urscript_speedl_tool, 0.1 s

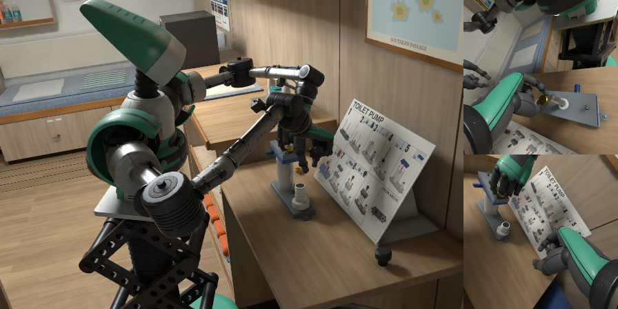R 148 507 981, 0 100 -1, 72 1 70, 10, tips 15 29 124, 15 65 125, 7 43 74, -10 40 66, -22 39 59. L 123 560 1219, -1 100 0, 65 1 76, 3, tips 2 -35 124, 30 -60 126, 7 -45 70, -10 -42 62, -21 -41 56. Base. Camera 1550, -4 42 91, 100 10 0

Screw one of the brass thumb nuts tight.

speedl(in_tool([0.000, 0.000, 0.000, 0.00, 0.00, 0.00]), a=5) # right
rq_move(229) # right
set_thumb([0.000, 0.000, 0.000]) # right
set_index([0.000, 0.000, 0.000]) # right
set_middle([0.000, 0.000, 0.000]) # right
set_ring([0.000, 0.000, 0.000]) # right
set_little([0.000, 0.000, 0.000]) # right
speedl(in_tool([0.000, 0.000, 0.000, 0.00, 0.00, 0.00]), a=5) # left
rq_move(235) # left
set_thumb([0.027, 0.043, 0.002]) # left
set_index([-0.026, -0.021, 0.000]) # left
set_middle([0.000, 0.000, 0.000]) # left
set_ring([0.000, 0.000, 0.000]) # left
set_little([0.000, 0.000, 0.000]) # left
set_base([0.000, 0.000, 0.00])
